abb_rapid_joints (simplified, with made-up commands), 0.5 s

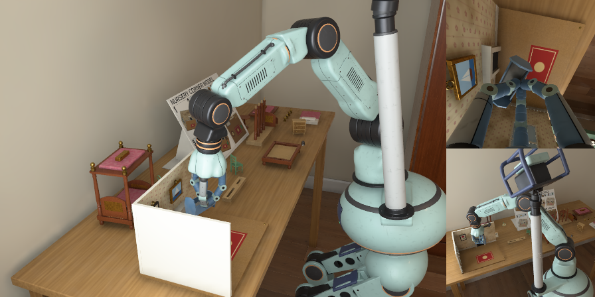R joints -56 29 81 -17 63 -97, 333 447 132, 9 -4 -99, -94 34 -10, 0, tips 0 -9 147, 6 4 146, -6 5 146. Torso joints 174. Base. Camera -43 1257 666, 34 -85 -40, -93 -37 -2
MoveAbsJ [-55.8,29.1,81.0,-16.5,63.5,-97.5], v10, fine, tool0;
g_MoveTo 0.0;
Set_thumb [0.0,-9.1,146.7];
Set_index [5.6,4.4,145.8];
Set_middle [-5.9,4.6,145.6];
Set_torso [174.4];
Set_base [0.0,0.0,0.0];

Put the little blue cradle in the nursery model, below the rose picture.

MoveAbsJ [-58.6,46.4,58.7,-17.1,66.5,-115.7], v300, fine, tool0;
Set_thumb [0.0,2.4,140.7];
Set_index [-5.8,-3.9,137.3];
Set_middle [6.0,-3.3,137.5];
Set_base [-0.1,-0.1,0.0];
